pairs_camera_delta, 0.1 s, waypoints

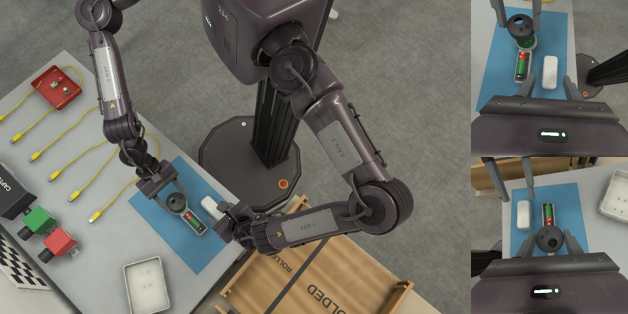R -179 131 1139, 45 71 55, -71 66 -26, 57. L -48 166 1140, -46 -15 88, 71 -66 26, 56. Base. Camera 2033, 1 -36 -93

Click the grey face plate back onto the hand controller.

R: position x=+1 y=+1 z=+3 rotation rx=+0.2 ry=+0.2 rz=+0.3 grip=-10 | L: position x=+0 y=+1 z=+0 rotation rx=+0.4 ry=-0.2 rz=-0.4 | base forward=-1 left=+1 turn_left=+0.0
